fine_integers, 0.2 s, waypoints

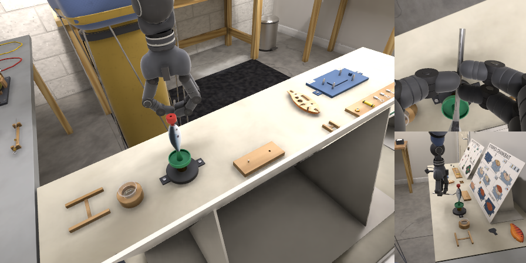R 558 -40 115, 1 0 -100, 39 92 0, 0, tips 0 -12 158, 15 9 160, -15 8 160. Base. Camera 1037 -197 484, -68 30 -66, 48 87 -10
55815,-3987,11485,6161,30757,26,0,0,-1179,15840,1517,858,15989,-1517,813,16008,0,0,0

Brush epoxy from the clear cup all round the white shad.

56205,-4227,9770,6150,30757,37,46,0,-575,15543,1517,173,15554,-1517,21,15512,-3,-3,2
